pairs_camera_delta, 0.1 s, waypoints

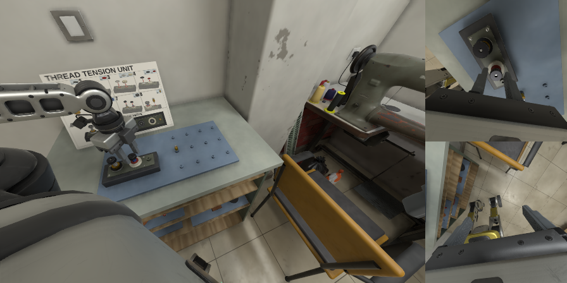R 287 93 139, 0 71 70, 87 35 -35, 110. L -272 46 472, 0 71 71, 28 -68 68, 35. Base. Head 30 45. Camera 460, 0 -71 -71

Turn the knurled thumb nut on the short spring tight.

R: position x=+0 y=+0 z=+0 | L: position x=+0 y=+0 z=+0 rotation rx=-0.2 ry=-20.5 rz=-20.4 | base forward=+0 left=+0 turn_left=+0.0 | head pan=-0.3 tilt=+0.0
